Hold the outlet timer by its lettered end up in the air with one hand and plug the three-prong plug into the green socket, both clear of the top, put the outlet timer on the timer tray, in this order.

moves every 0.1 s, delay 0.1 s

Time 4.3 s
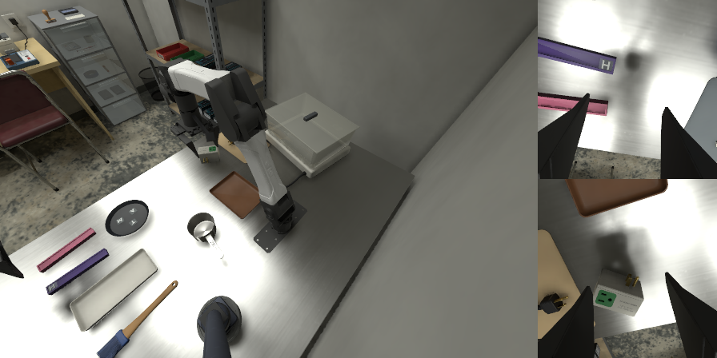C553 R448634379500600498432499427075 L349636271502600501433502426075

hold
R500500504500492504500
R498501510500478509500
R497503517501465514500
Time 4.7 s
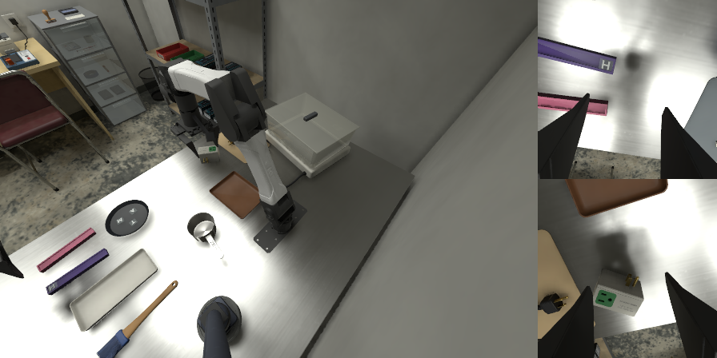C553 R448634379500600498433499426075 L349636271502600501433502426075

R496506524502454518500
R495507530504448521500
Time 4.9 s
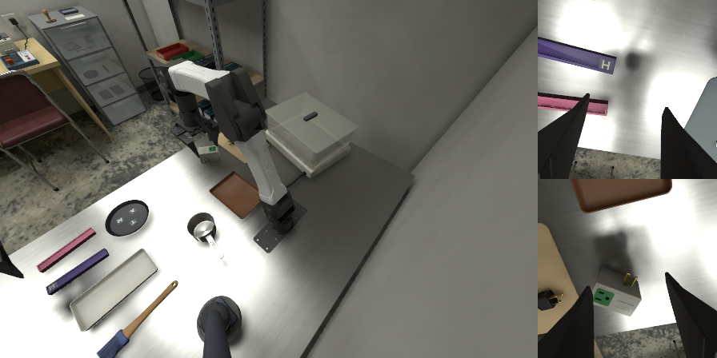C553 R448634380498600497439496421075 L349636271502600501433502426075

R493505533507446523500
R490504534509445523500
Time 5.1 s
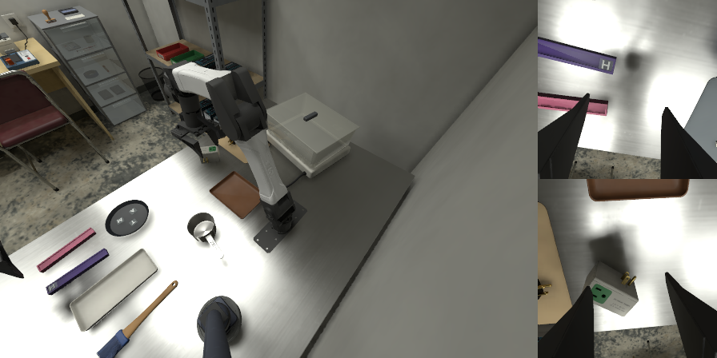C553 R449637383492600495456492411075 L349636271502600501433502426075

R488502534511447523500
R489501530512453520500
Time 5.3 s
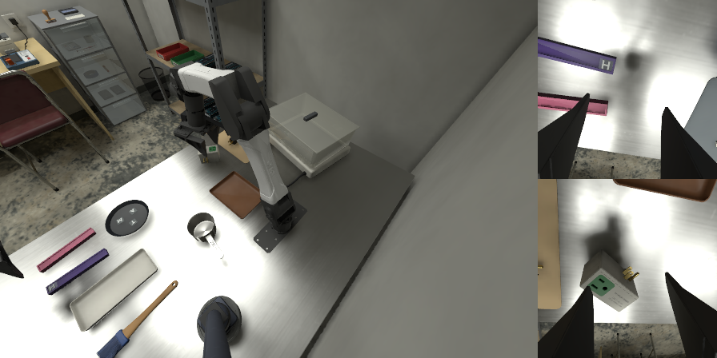C553 R449638387485599494477491403075 L349636271502600501433502426075

R493500525510463517500
R495498518509473513500
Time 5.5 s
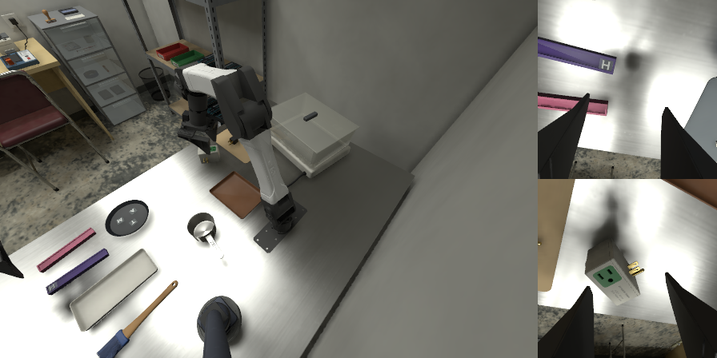C553 R448640392477597493503494400075 L349636271502600501433502426075

hold
R496494507
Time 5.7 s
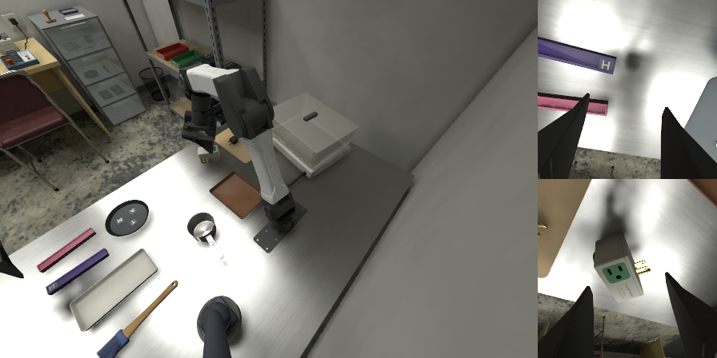C553 R448641393475596493513496401075 L349636271502600501433502426075

hold
hold
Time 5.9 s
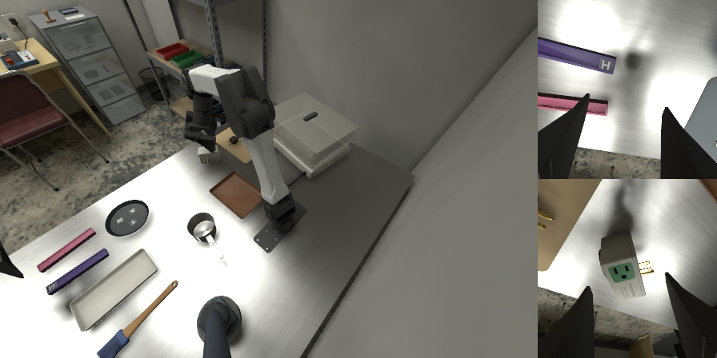C553 R448641395473596493520499402075 L349636271502600501433502426075

R497503503502498502500
R497519505502499499500
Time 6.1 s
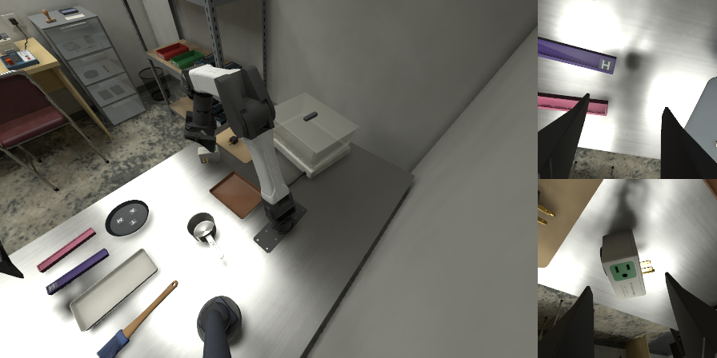C553 R447641395472596493521499402075 L349636271502600501433502426075

R497530506502500498500
R497538506503499498500
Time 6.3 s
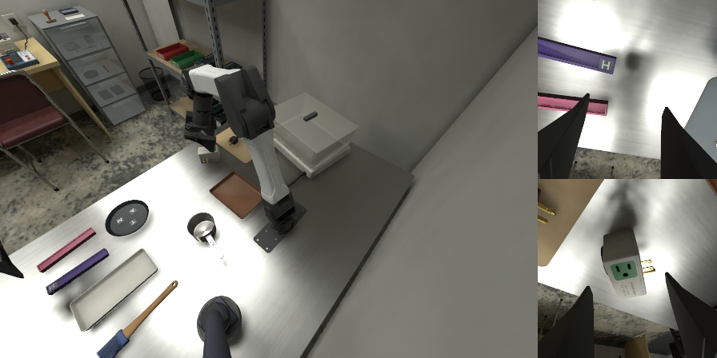C553 R447641395472596494521500402075 L349636271502600501433502426075

R499541506504499498500
R499540504503498498485
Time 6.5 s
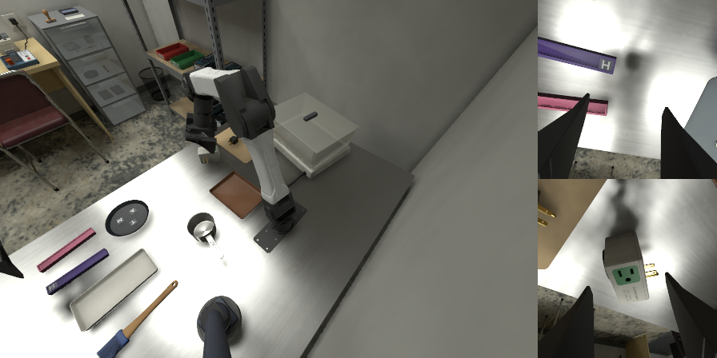C553 R447644395472596494522500402075 L349636271502600501433502426075

R499534502503498498500
R499528501502498498500
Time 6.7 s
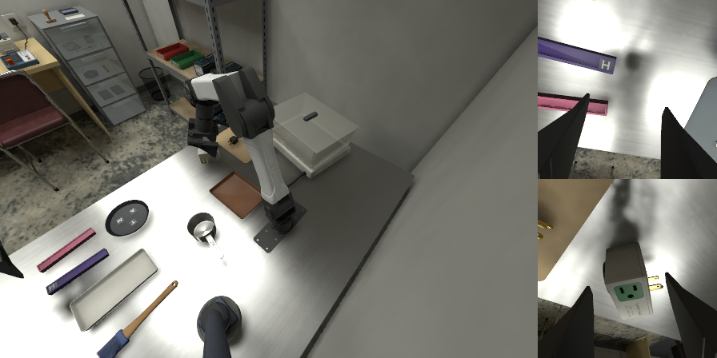C553 R448650395473596495521500402066 L349636271502600501433502426075

R499522500
hold
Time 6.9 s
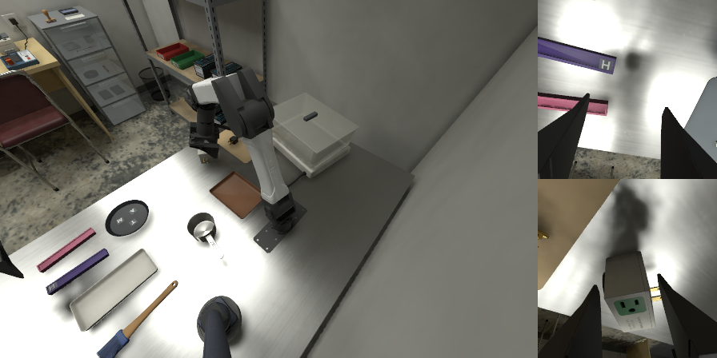C553 R448653395474596495522501402060 L349636271502600501433502426075

hold
R500512500500498498460
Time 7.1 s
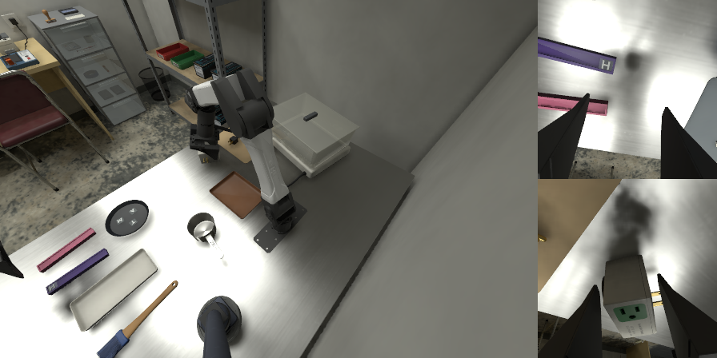C553 R448654395474596496522502402060 L349636271502600501433502426075

R500511499500498498460
R500511499500498498460
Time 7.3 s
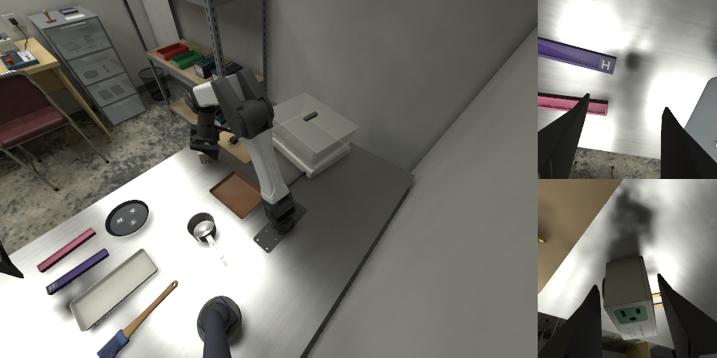C553 R448654396474596496522502402053 L349636271502600501433502426075

R500511498500498498490
R500511498500498498490
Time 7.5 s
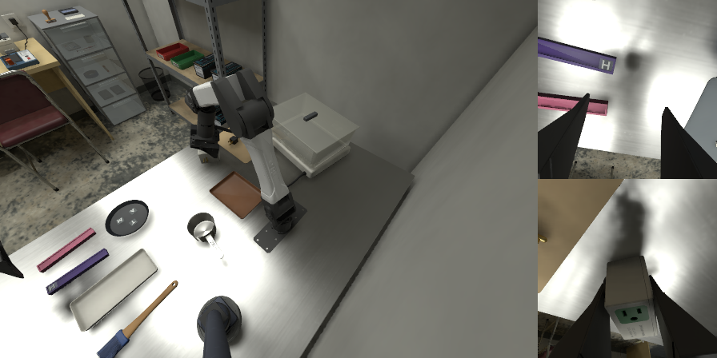C553 R448654396474596496522502402043 L349636271502600501433502426075

R500511498500498498490
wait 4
R500490498500500500500 L503504518505496498500
R499471495499502502500 L507508536511492495500
R492456481493505505500 L514512556517487491500
R483446463487508508500 L521514574521483487500
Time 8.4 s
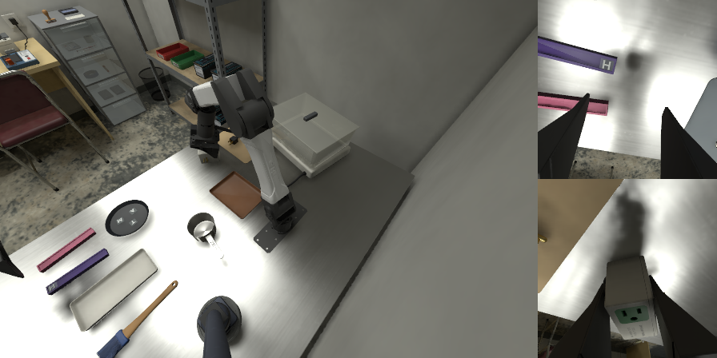C553 R448654395474596496522501402043 L350636273503600503435504424075

R476449442479511510500 L528513586524481483500
R473460421471513509500 L534509590524480480500
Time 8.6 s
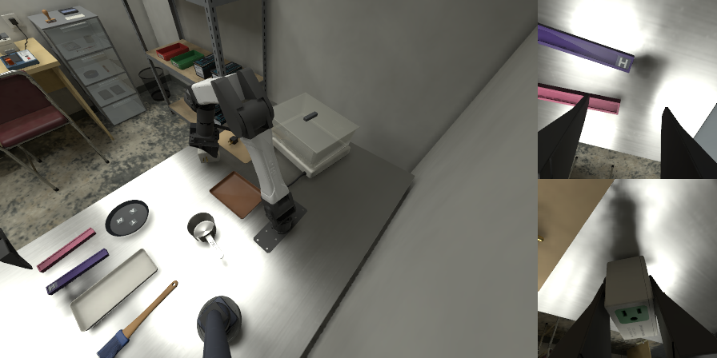C553 R447650394474596493520499402043 L352638278506599509438510422075

R475469408465514506500 L537504590524480477500
R478473405461514503500 L539499588523481474500
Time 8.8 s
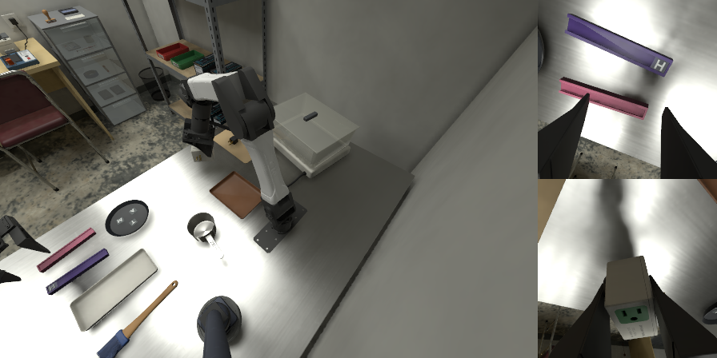C553 R444645386469594487516492402043 L356640289512598518445522419075

R482473407460515501500 L541493585522482471500
R485469408460516498500 L544488583520483468500
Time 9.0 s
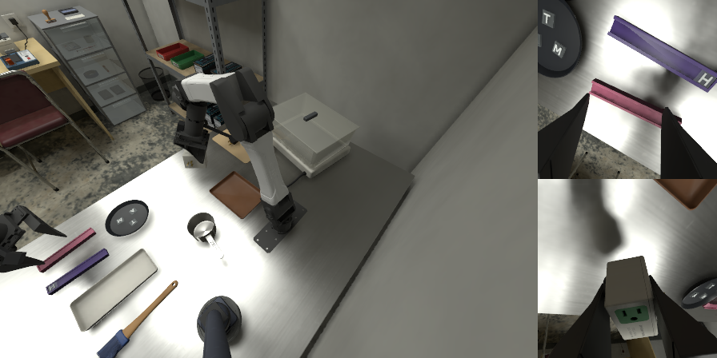C553 R440643375466591475512477403043 L361641299520594528454534418075

R488465409459516496500 L549482579518485465500
R489460411459515494500 L554477576516487462500
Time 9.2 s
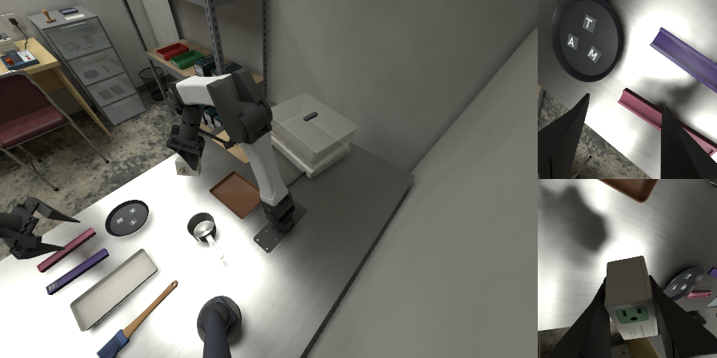C553 R437641364465586462507462408043 L367640309528588537464546419075

R490457416461514493500 L559473570514490460500
R493457424464512492500 L562471564511493458500
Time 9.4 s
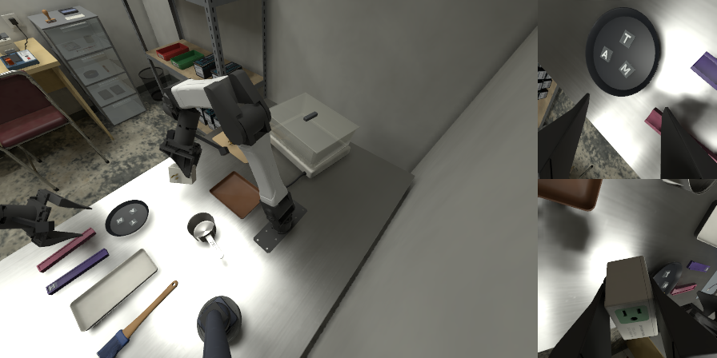C553 R435637351465578448499445417043 L376638320541579546479557421075

R496462438471509493500 L565472556508497459500
R499469454478506495500 L566476547505501463500
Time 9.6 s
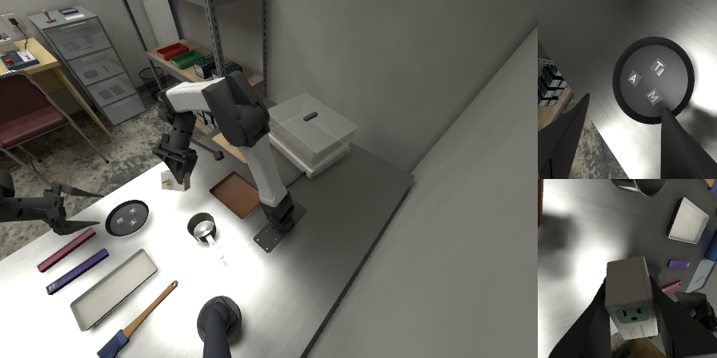C553 R433634341466571439494434426043 L384635328552569551491563423075

R501476469 L567482535502506472500
L566489524501510481500
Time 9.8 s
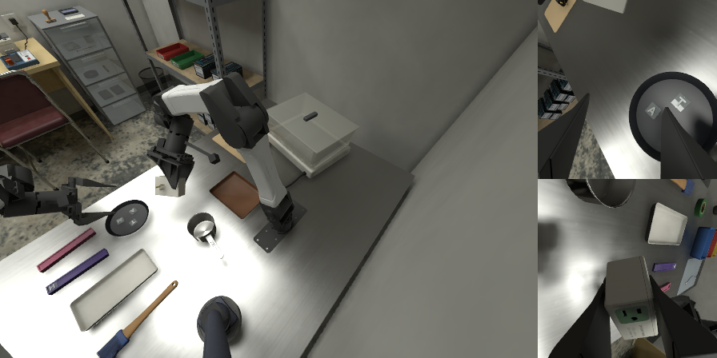C553 R433632337466568435491429431043 L391633333560562552499565424075

L556494515501510488500
R503485489495502500500 L542496510501508493500
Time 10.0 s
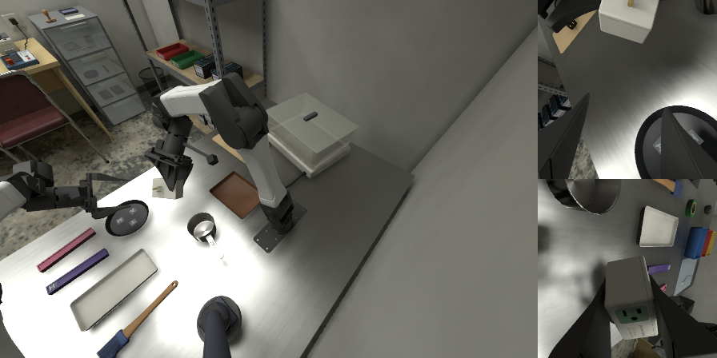C553 R433630335466566432489426434043 L401632336568555549502565424075

L525499507501505495500
R503486490
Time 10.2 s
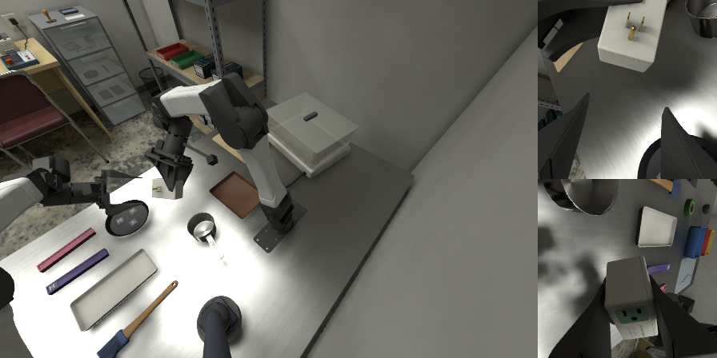C553 R433630334466565432488426434043 L409631337572553545500565424075

hold
hold
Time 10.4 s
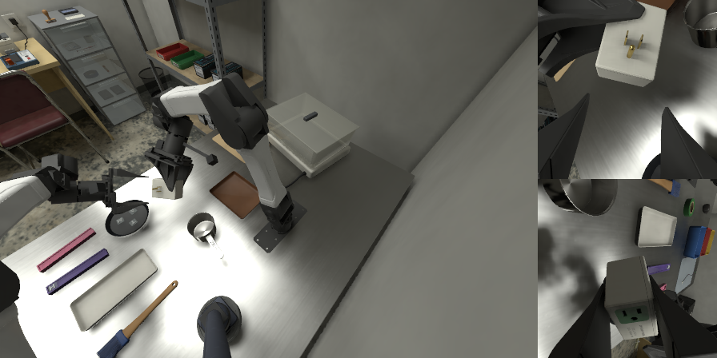C553 R433630334466565432487425435043 L412631337573552544499565424075

L506501507
L513500509499501496500
L523500509498502496500
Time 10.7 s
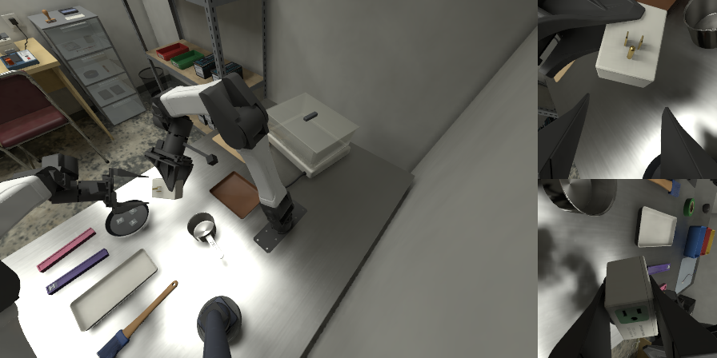C553 R433630334466565432487425435043 L412631337573552544499565424075

L531500509498505496500
L537501507499507496500
